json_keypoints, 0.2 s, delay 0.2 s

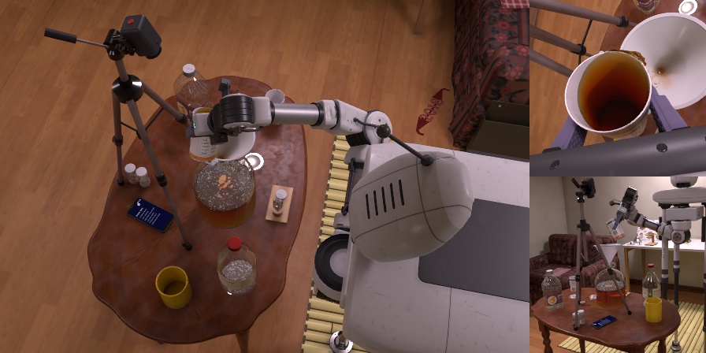R 621 -272 494, 46 -27 -85, -83 -47 -30, 65. Base. Camera 320 482 1639, 10 -50 -86, -98 -20 0
{"arm": {"points": [566.0, -238.9, 595.9, 656.3, -251.6, 507.0, 585.5, -291.9, 481.8]}, "base": [0.0, 0.0, 0.000]}

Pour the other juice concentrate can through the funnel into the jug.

{"arm": {"points": [563.8, -249.9, 599.0, 651.7, -251.9, 509.0, 589.6, -283.6, 480.6]}, "base": [-0.2, 0.0, 0.000]}
